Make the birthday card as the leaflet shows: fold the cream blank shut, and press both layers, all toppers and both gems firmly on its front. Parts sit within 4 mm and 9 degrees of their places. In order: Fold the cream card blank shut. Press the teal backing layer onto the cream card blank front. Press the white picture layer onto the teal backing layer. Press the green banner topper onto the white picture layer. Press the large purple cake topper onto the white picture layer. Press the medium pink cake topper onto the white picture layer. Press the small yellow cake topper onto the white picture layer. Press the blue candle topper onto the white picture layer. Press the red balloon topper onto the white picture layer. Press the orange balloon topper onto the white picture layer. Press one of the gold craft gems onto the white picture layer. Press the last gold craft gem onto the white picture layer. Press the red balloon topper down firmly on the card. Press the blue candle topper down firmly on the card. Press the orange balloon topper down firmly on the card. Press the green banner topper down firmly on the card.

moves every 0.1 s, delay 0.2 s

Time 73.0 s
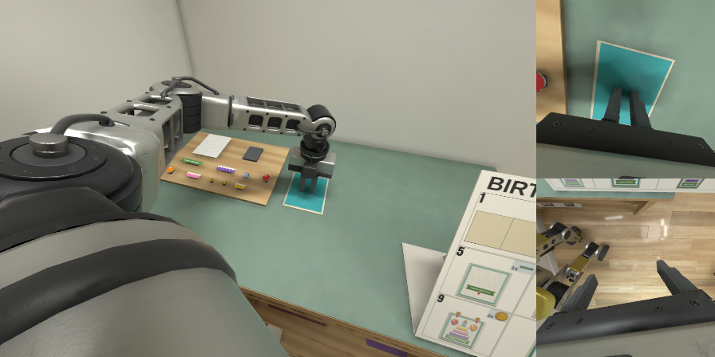C543 R597576220500600500600500494100e602516148 L527619356500600500596500471015e458548341 E549544

L500506500
L500505500
L500503500
hold
L500502500
L500501500
L500497500
L498492501500500500540
L490490508500500500540
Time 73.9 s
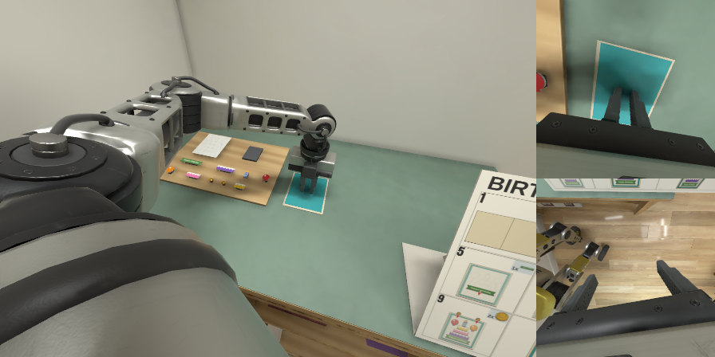C543 R597575220500600500600500494100e602516148 L527618356500600500596500471015e458548340 E549544

L479492515500500500540
L468492523500500500540
L461491528500500500540
L458490531500500500512
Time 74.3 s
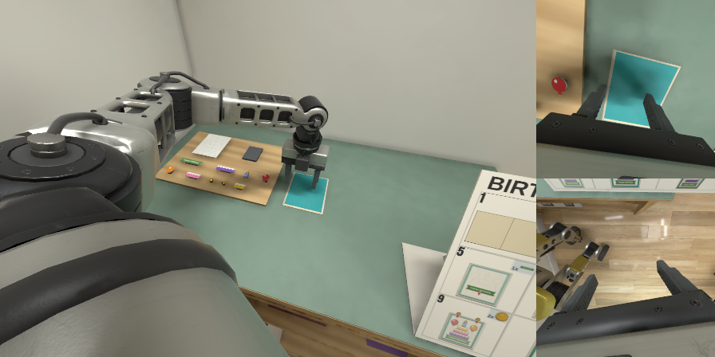C543 R597575220500600500600500494100e602516148 L519614362500600500596500471094e451545340 E549544

L458491530
L458491530
L458491529
L457492528501499500500
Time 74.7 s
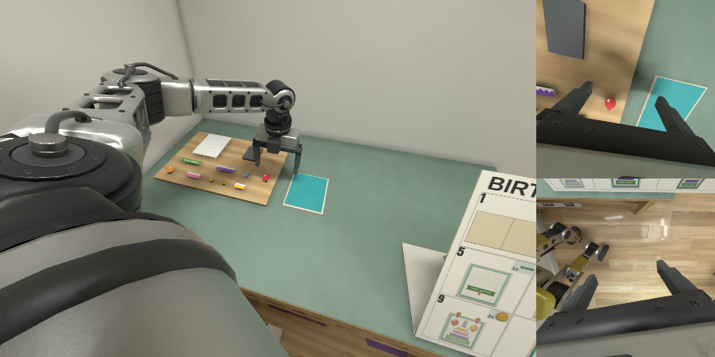C543 R597575220500600500600500494100e602516148 L499610376500600500596500471106e440542337 E549544

L456494527
L456496528
L456498529
L457500530500501501500
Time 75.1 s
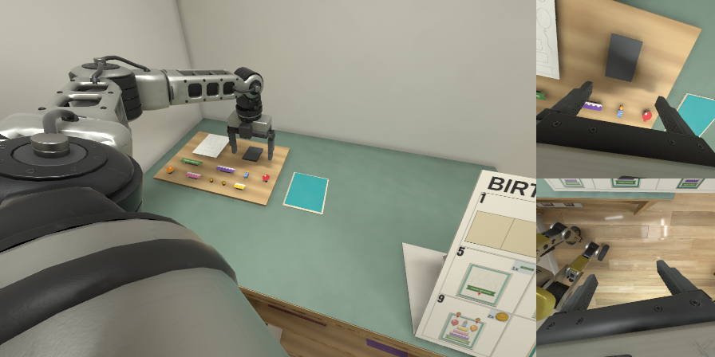C543 R597575220500600500600500494100e602516148 L482608386501600501596500471106e433539335 E549544

L457501530
L458501530e506499503
L459501530500500500500
L465502529
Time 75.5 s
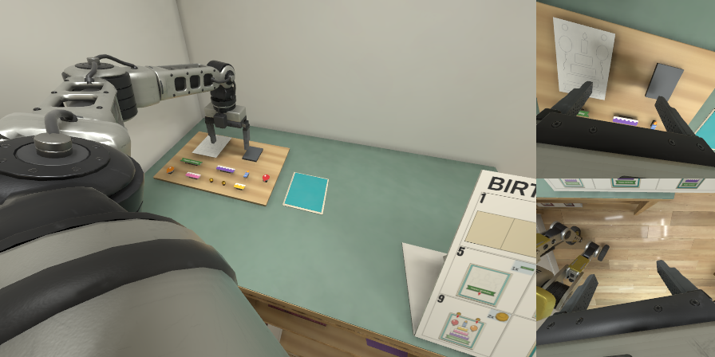C543 R597575220500600500600500494100e602516148 L461608401500600500596500471106e433539335 E549544

L470506524
L481510515
L491513506
L498509502
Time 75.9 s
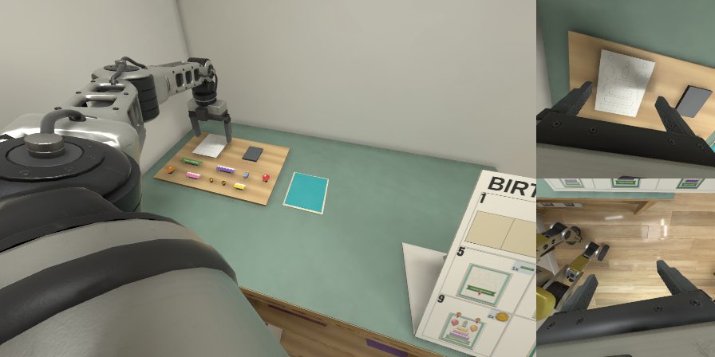C543 R597575220500600500600500494100e602516148 L450611409500600500596500471106e443542338 E549544

hold
hold
hold
L501502497
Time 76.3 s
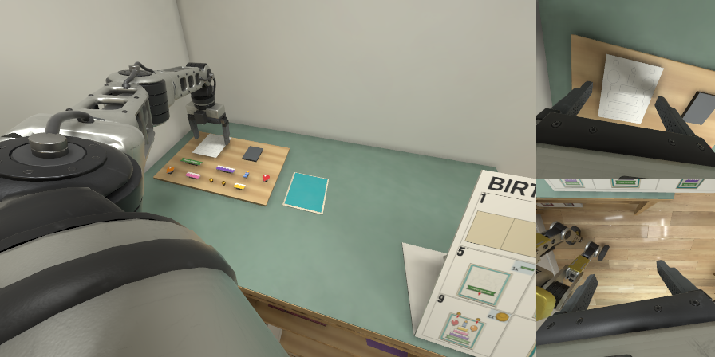C543 R597575220500600500600500494100e602516148 L450612409500600500596500471106e444543338 E549544

L501505494500501500500
L501507495
L501507498
L501506499
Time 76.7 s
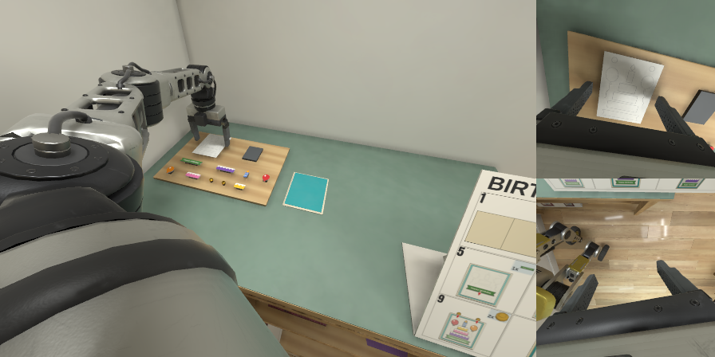C543 R597575220500600500600500494100e602516148 L450614408500600500595500470106e441543338 E549544

L500503500
hold
hold
hold
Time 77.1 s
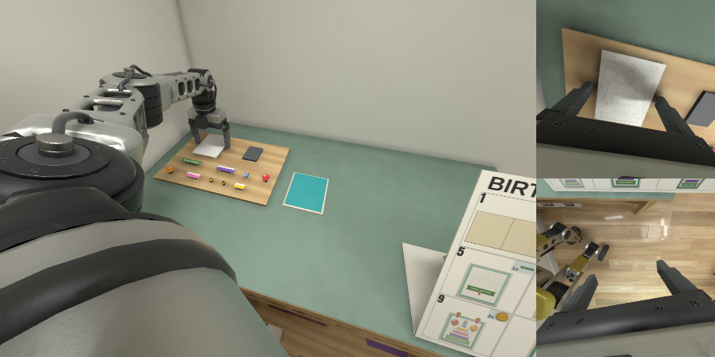C543 R597575220500600500600500494100e602516148 L450615407500600500595500470106e442544338 E549544

L500500500500500500479
hold
hold
hold
hold
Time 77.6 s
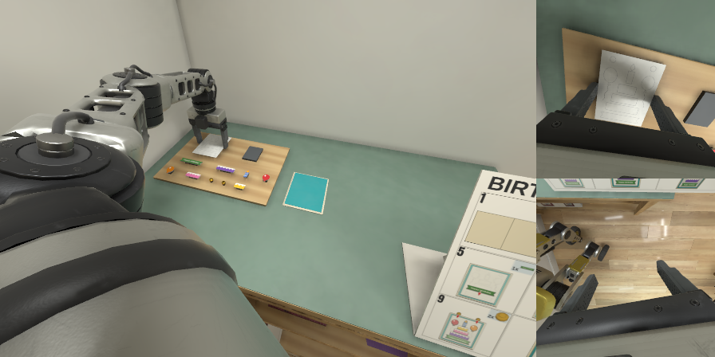C543 R597575220500600500600500494100e602516148 L450615407500600500595500470085e442544338 E549544

hold
L500493500
L502485499
L509481494
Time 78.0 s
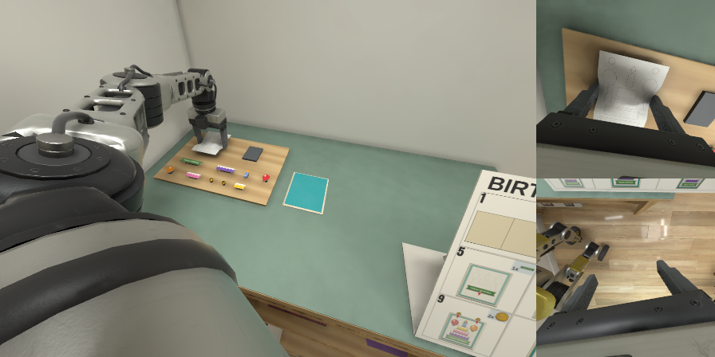C543 R597575220500600500600500494100e602516148 L451615407500600500595500470085e441543337 E549544

L518483487
L529489480
L538497473
L544501470
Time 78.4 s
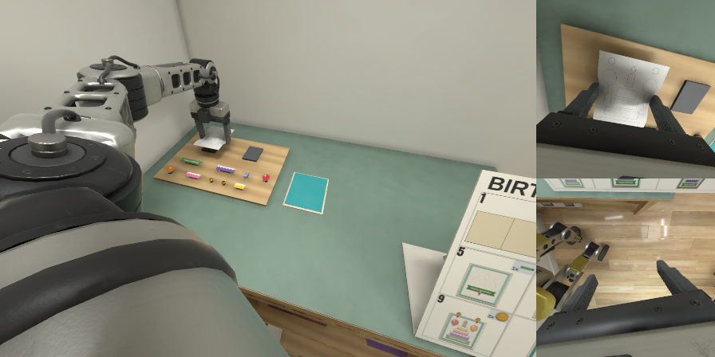C543 R597575220500600500600500494100e602516148 L458608403500600501595500470085e434539335 E549544

L544501470
L545501470
L544501469
L545502469
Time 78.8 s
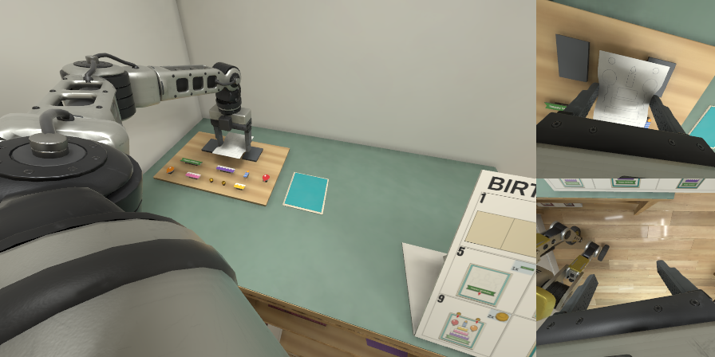C543 R597575220500600500600500494100e602516148 L477608390500600501595500470085e432539334 E549544

L544501470499500500500
L544501470e517502507
L545501470
L545501470
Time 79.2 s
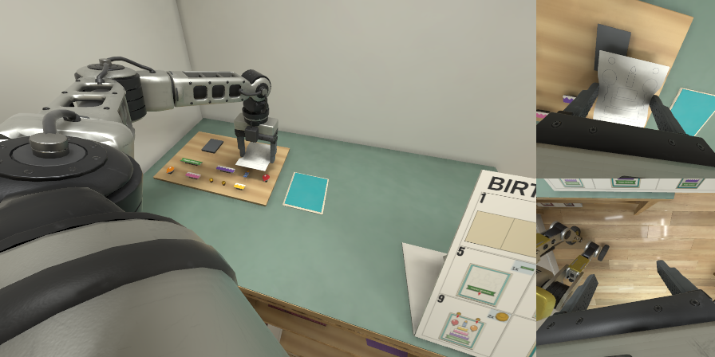C543 R597575220500600500600500494100e602516148 L496608377500600500595500470085e438540337 E549544

L544501470
L544500470
L543501470
L536505475
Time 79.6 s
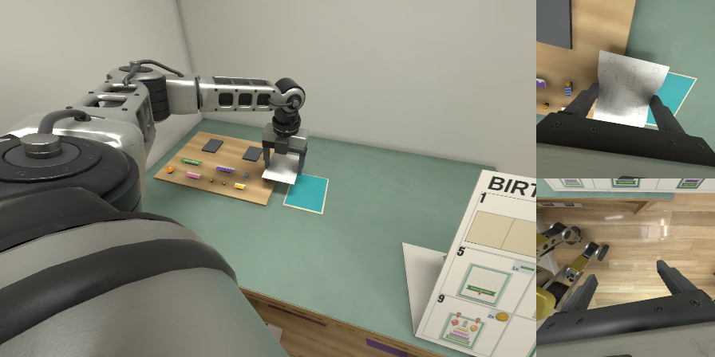C543 R597575220500600500600500494100e602516148 L515609364500600500595500470085e448542340 E549544

L527509481
L515513490
L506514497
L501509500
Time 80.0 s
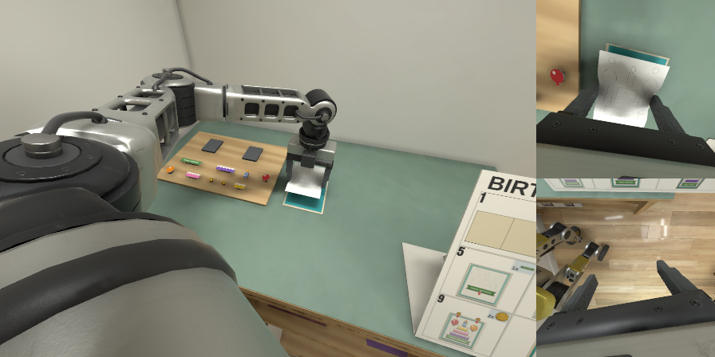C543 R597575220500600500600500494100e602516148 L527613356500600500595500470085e457546341 E549544

L499503500
hold
L500500500500499500500
hold
hold
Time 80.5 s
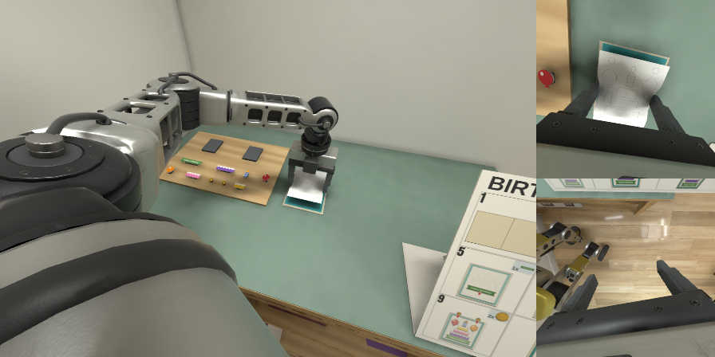C543 R597575220500600500600500494100e602516148 L527614356500600500596500470085e458547341 E549544

L500505500
L501509501
L501509501
L501506500500500500511
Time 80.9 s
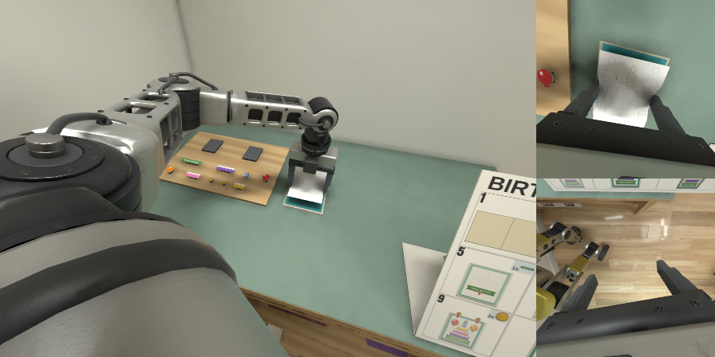C543 R597575220500600500600500494100e602516148 L527616356500600500596500471085e458547340 E549544

hold
hold
hold
hold
